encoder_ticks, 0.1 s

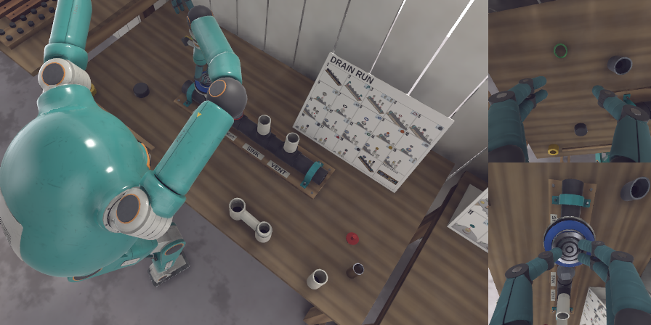R joints 141 19 -92 68 116 -82 51, 482 144 189, 0 2 -100, 91 41 1, 23, tips 0 -20 144, 12 21 146, -12 19 145. L joints 135 83 -118 69 -64 79 -78, 584 462 165, 1 0 -100, 9 -100 0, 69, tips 0 44 145, 12 -43 146, -12 -42 146. Torso joints 354. Base. Camera 128 -568 1101, 26 37 -89, 82 -57 1
3656,2266,998,2827,3369,1120,2631,23,0,-20,144,12,21,146,-12,19,145,3587,2989,709,2833,1324,2946,1159,69,0,44,145,12,-43,146,-12,-42,146,354,0,0,2048

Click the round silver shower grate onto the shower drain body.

3660,2268,1004,2828,3371,1110,2631,54,0,-38,147,12,34,148,-12,35,147,3589,2989,710,2833,1323,2948,1159,70,0,44,145,12,-43,146,-12,-43,146,354,0,0,2048
